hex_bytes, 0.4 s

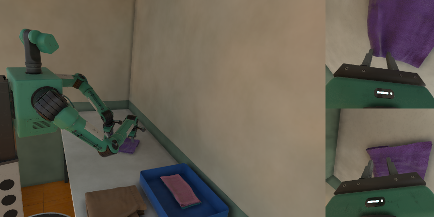R -137 822 1633, 8 90 43, -17 44 -88, 41. L -320 824 1666, 8 91 41, -18 42 -89, 40. Base. Camera 889, 3 32 95, 99 -11 0

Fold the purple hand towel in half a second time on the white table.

8087E56AE74A7F57F98588037F36AE74E80A815872800800800
